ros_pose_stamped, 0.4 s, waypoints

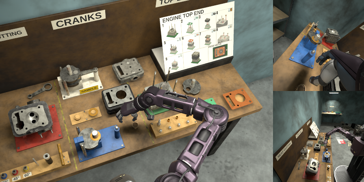R 441 -257 103, 0 1 -100, 54 84 1, 44, tips 13 11 104, 20 67 105, 5 68 105, -8 34 55, -18 33 50. Base. Camera -31 85 1210, 43 -35 -83, -58 -81 4
pose: {position: {x: 0.4413, y: -0.2575, z: 0.1028}, orientation: {x: -0.282, y: -0.960, z: -0.006, w: 0.003}}
gripper: {position: 0.0439}
thumb: {thumb_x: 0.0126, thumb_y: 0.0110, thumb_z: 0.1044}
index: {index_x: 0.0196, index_y: 0.0673, index_z: 0.1054}
middle: {middle_x: 0.0052, middle_y: 0.0677, middle_z: 0.1055}
ring: {ring_x: -0.0085, ring_y: 0.0335, ring_z: 0.0554}
little: {little_x: -0.0181, little_y: 0.0327, little_z: 0.0498}
base: {forward: 0.0000, left: 0.0000, turn_left: 0.000}

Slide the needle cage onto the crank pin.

pose: {position: {x: 0.4357, y: -0.3002, z: 0.0408}, orientation: {x: -0.302, y: -0.953, z: -0.001, w: 0.001}}
gripper: {position: 0.0442}
thumb: {thumb_x: 0.0127, thumb_y: 0.0108, thumb_z: 0.1044}
index: {index_x: 0.0194, index_y: 0.0674, index_z: 0.1054}
middle: {middle_x: 0.0052, middle_y: 0.0679, middle_z: 0.1054}
ring: {ring_x: -0.0085, ring_y: 0.0336, ring_z: 0.0556}
little: {little_x: -0.0179, little_y: 0.0327, little_z: 0.0498}
base: {forward: 0.0002, left: -0.0002, turn_left: 0.000}
